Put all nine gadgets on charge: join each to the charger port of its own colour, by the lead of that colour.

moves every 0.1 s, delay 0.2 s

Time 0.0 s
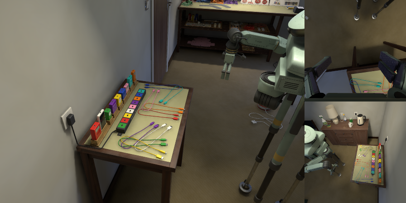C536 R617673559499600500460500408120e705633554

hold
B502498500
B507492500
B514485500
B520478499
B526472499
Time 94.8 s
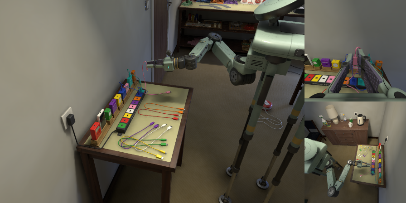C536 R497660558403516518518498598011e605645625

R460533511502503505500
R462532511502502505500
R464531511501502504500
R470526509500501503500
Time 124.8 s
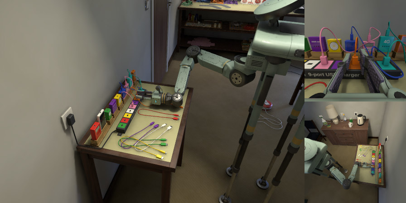C536 R483705547403503524524499597025e573662607

R526476493498500492500
R523478494497500487500
R520484495496500483500
R519488495495500481500
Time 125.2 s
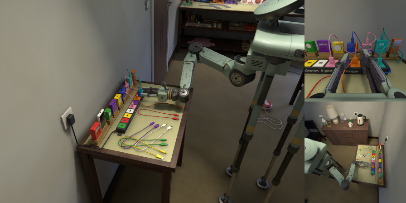C536 R493697545403510523523499597038e576656610

R519490494495499481500
R519491495496499481500
R519493495496500482500
R518495495495500482500
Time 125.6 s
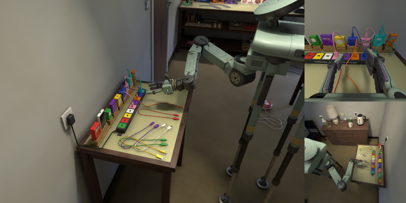C536 R502691543410537521522499597060e583646613

R519496495495500481500
R519495495496499481500e506487499
R518496495496499481500e504489499
R519496495495500481500
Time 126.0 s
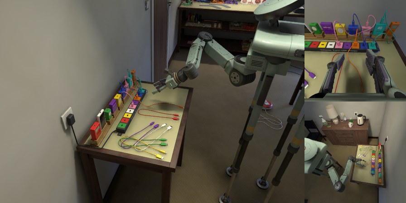C536 R511689541424562518522499598060e587640614

R519497495495500481500
R520496494496499481500
R520496494496499481500
R520496495495500481500
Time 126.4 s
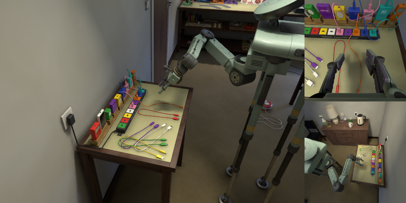C536 R519687539444582513520499598060e588636614

R520496495495500481500
R522496494496500481500e493499495
R523497493496499481500e493499495
R522500494496499482500
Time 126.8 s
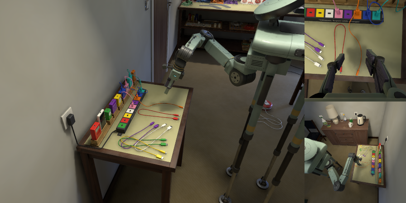C536 R528685536469595506519500598060e586637613

R521505494496500483500
R519510495497500487500
R515514497498500491500
R510514498
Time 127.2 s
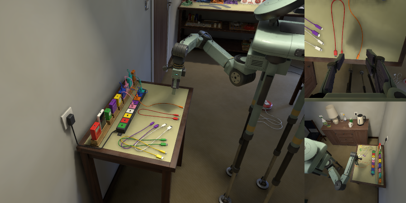C536 R538685534496600501518500598060e583638611

R506512498500500498500e500503501
R503506499
hold
hold
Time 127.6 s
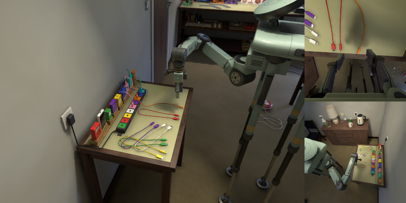C536 R543690533504600499518500598060e582642612

R501510503500504500460
R503521506500509500500
R505527507500513500500e509509509
R506529508500515500500e511507509
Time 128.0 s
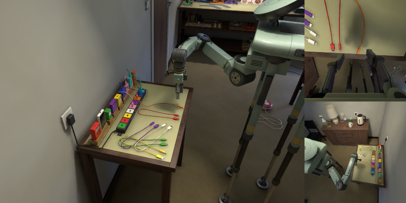C536 R544692533505600499520500598059e583642612

R505528507500516500500
R504526506500514500500
R504525504500511500500
R503523503500507500500
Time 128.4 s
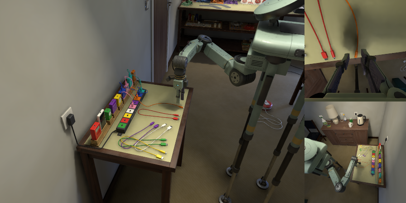C536 R546705536504600498541500591027e587646616

R501517501500503501500e501504501
R500512500
R500506500500500500500
hold
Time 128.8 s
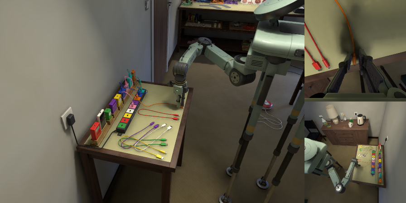C536 R547715538504600498552500586020e588650618

R500502500500500500480
hold
hold
R499502499499500499500
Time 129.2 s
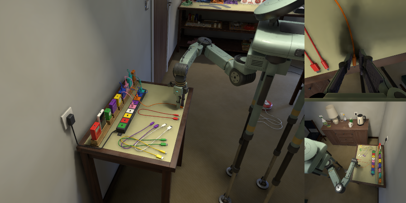C536 R547716538503600498552500586019e588650618

hold
hold
hold
hold
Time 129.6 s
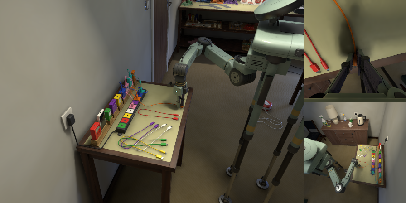C536 R547716538504600498552500585010e588650618

R499489500500499502500
R497476502501499505500
R492465510504498510500
R485461518506497513500e518473503
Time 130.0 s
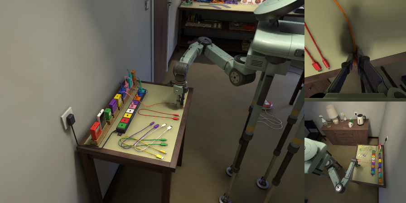C536 R546712538501600498551501586009e588650618

R479466526507497515500
R475474530508498516500
R473477532508497517500
R474478531508497517500
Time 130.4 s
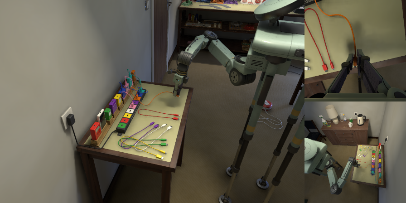C536 R539697547481598507548503588009e596640619

R475478530508497517500e524494507
R476479529507497517500e524496506
R476479529507498517500e523500507
R477480528507498517500e521504507
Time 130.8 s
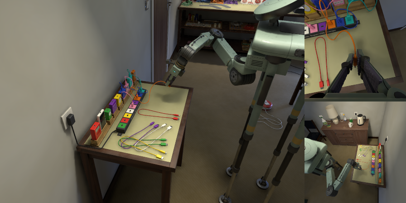C536 R527687560456589516542505590009e605638623

R477480528508497517500e520505506
R476480528508497517500e519507506
R477480528507497516500e518510506
R477479529507497517500e518513506
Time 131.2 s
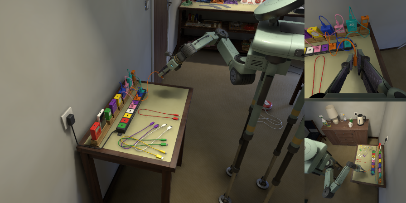C536 R516678572435573522537505593009e615639626

R476479529507497517500e516515506
R476480528507497517500e513517505
R473483529507497517500
R470489529507498517500
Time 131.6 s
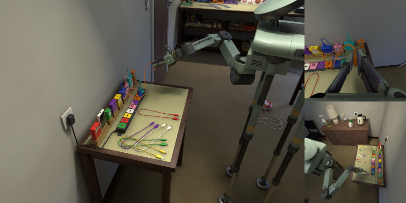C536 R506669585418552525532504595009e622644629

R465498528507498517500
R462508524507497517500
R462518518507497517500
R464525512507497515500
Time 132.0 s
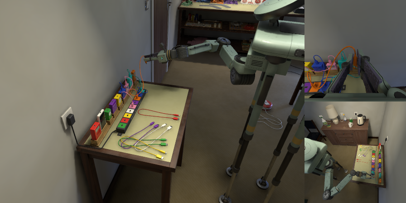C536 R491665597407527526527502596009e623655631

R469526508505498511500
R475524506503499507500
R483518504
R488512502
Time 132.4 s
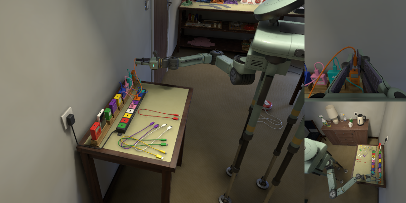C536 R476675602403506524524499597009e616677629

R492507501
R495504501
R497503501
hold
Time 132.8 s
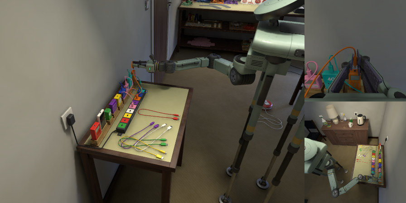C536 R472679603403504524524498597009e612684627

R500501500
hold
hold
R500503500
R501507499
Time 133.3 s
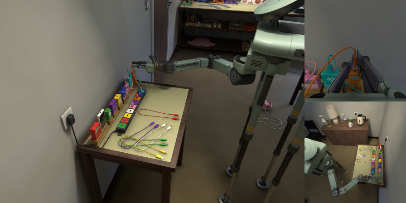C536 R471680603403505524524498597009e612684627

R501508499
R500506500
R500505501
R500506500
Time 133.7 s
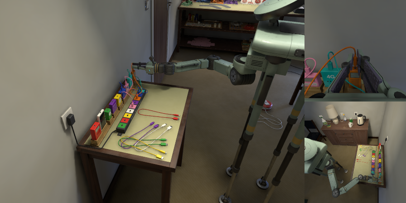C536 R471683603403505524524499597009e612686627

R500507500
R500507500
R500507500
hold
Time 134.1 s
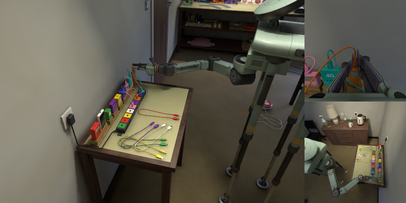C536 R471684603403503524524498597009e612688626

hold
R499510500
R499513500
R500515500
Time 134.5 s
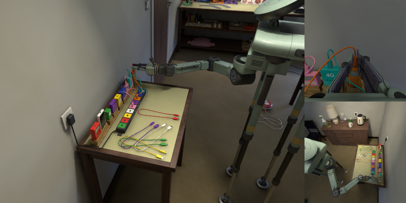C536 R471684603403503524524498597009e613689626

R499517500
hold
hold
R499509500
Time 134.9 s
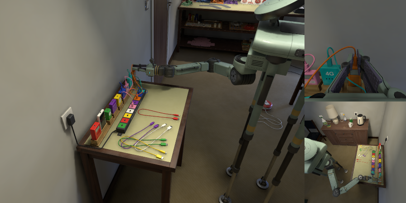C536 R472686603403502524524498597009e613691625

R500504500
R500500500
R500496500
R500495500
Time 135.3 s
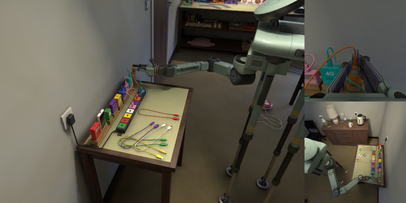C536 R471686603403503524524498597009e613690626

hold
hold
hold
R500502500
R500505500500500500510
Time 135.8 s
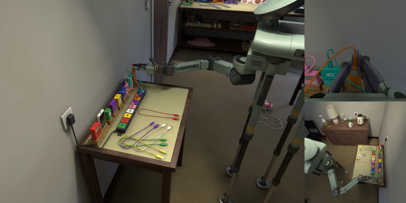C536 R471684603403505524524499597009e613687626

R500504500500500500509
hold
hold
R502500499
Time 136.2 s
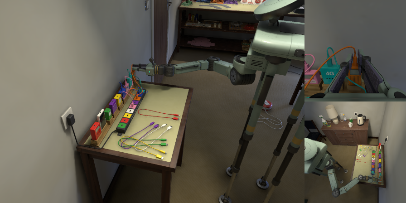C536 R471686603403505524524498597017e613688626

R511498497
R521494495
R531487492
R536483490
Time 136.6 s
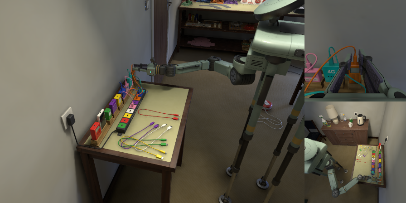C536 R475685602403505524524499597019e614688626

R538480490
R535478491
R529481492
R522485494
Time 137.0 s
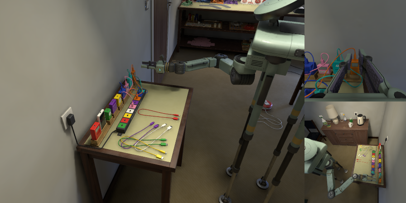C536 R491677598403505524524499597019e626684629

R516489496
R511492497
R505496498
hold
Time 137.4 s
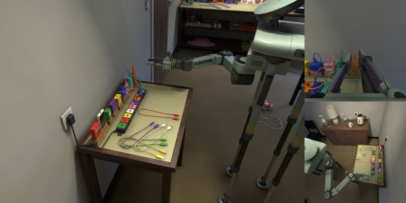C536 R500671596403505524524498597019e634679631

hold
R503503489499500496525
R507507477497500491500e490482503
R510509467497499486500e481472501
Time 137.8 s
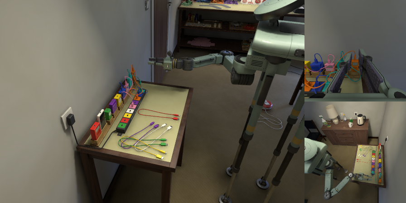C536 R501671596403506524524499597019e635678631

R511511462496499483500
R511512461495500482500
R511512462495500481500
R511511464496499481500
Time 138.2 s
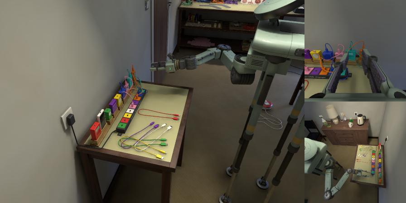C536 R506675581406528522523499597041e628667632

R511510465496499481500
R510510465496500481500
R510510466495500481500
R511510466495499481500
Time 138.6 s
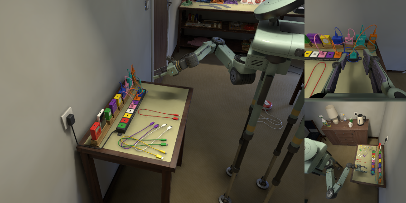C536 R511680565418554519521498598044e613654629

R511510467495499482500
R511510466496499482500
R511510466496499481500
R511510466495500481500
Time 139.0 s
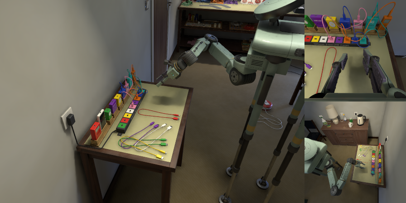C536 R516684550436576514520498598044e598647622

R511510466495500482500
R511510466496499482500
R512510465496499482500
R512510464495500482500e471502475
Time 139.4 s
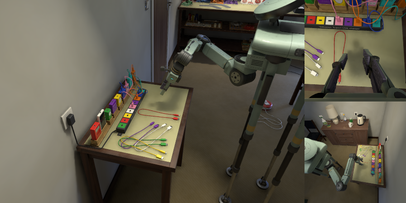C536 R521689535460591509519499598044e583644613

R512511462495500482500e471504473
R513513463496499482500e473508475
R514516466496499484500
R513519475497500488500
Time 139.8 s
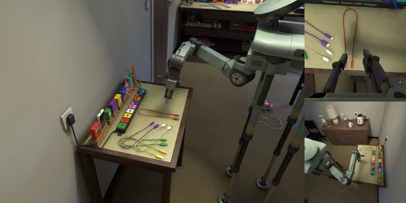C536 R527693519487599503518499598044e570645601

R511521485498500492500
R508518492498500496500
R504513497499500499500
R502507499
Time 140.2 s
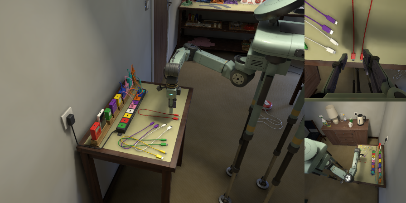C536 R533702509504600500517500598044e562651593

hold
hold
R502510498500503500480e500500500
R504520496500506500500
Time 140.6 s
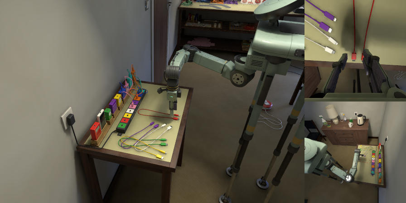C536 R534704509504600499518500598044e562654593

R503523497500505500500
R501520498500503500500
R501515499500502500500
R500510500
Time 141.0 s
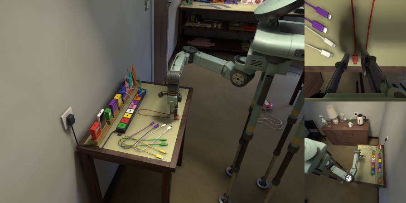C536 R535712508504600499524500597028e561656593

R500505501
hold
hold
R500503500500500500476
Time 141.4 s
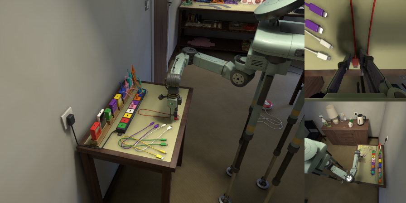C536 R535715508504600499525500597023e561658593

hold
hold
hold
hold
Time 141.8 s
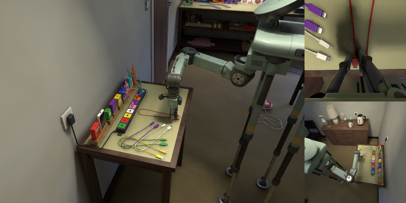C536 R535716508503600500525499597017e561658594

hold
hold
hold
R499492498499500502500
R497481498500500505500e502484500
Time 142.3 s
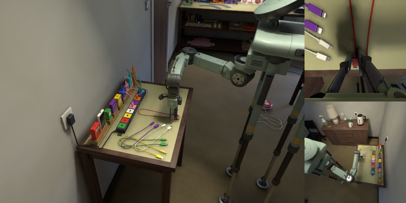C536 R535716508504600500525499597016e561658594

R493474498503500510500
R489471496504500514500
R483476493504499516500
R478481492505500517500
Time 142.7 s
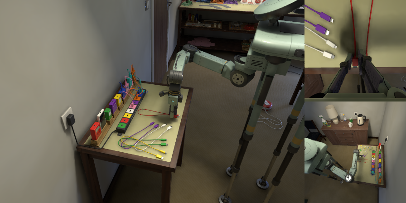C536 R533709507495600501526500597016e561652593

R475485491505500518500
R475489490505500518500
R475491491504500518500
R475491491504500518500e496485485
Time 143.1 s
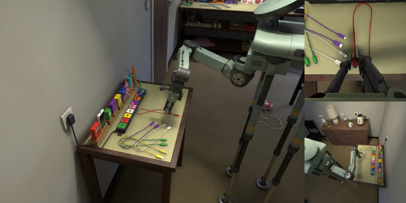C536 R524700504470595507525500597016e560643588

R476490491505500518500e496484483
R477490491505500517500e495487482
R477491491504500517500e495490483
R476490491504500517500e494493482
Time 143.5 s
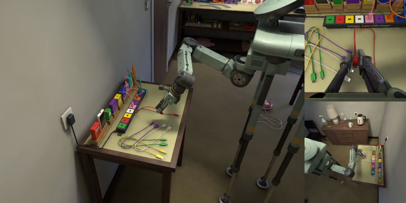C536 R513696499446583513525501597016e558637580

R476490491505500517500e492502483
R476490491505500518500e490510484
R476491491504500518500e491507484
R476491491504500517500
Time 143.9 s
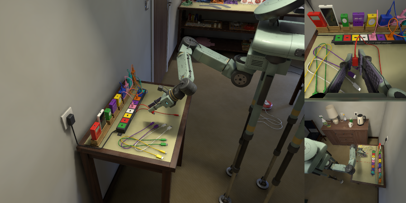C536 R503691495426565518525501597016e555635572

R475494493505500517500
R474498495505499517500
R473504497505499517500
R474509500504500517500
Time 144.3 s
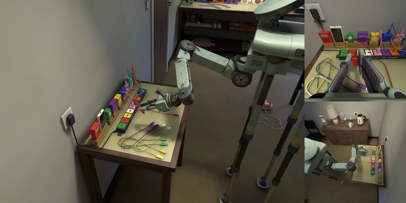C536 R492687491412542522525501597016e552637564

R475514503504500517500
R476518506504500515500
R479518506503500511500
R481518505502500507500
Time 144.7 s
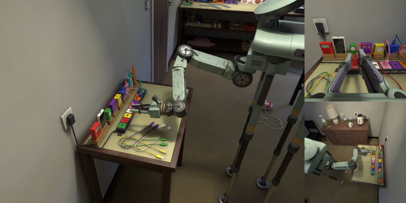C536 R480691490404516523524502597016e548642557

R485514504
R489510504e499504498
R493506503
R496504501
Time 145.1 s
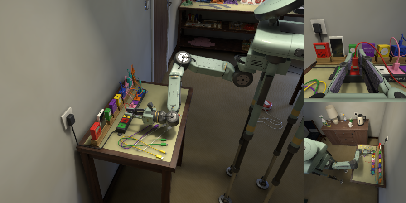C536 R472698492403504524524501597016e546649554

R497503501500500500500
hold
R500501501
hold
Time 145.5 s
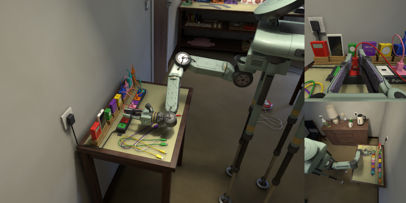C536 R469700493403504524524501597016e546650553

hold
hold
R500503500501500500500
R500506500502500500500
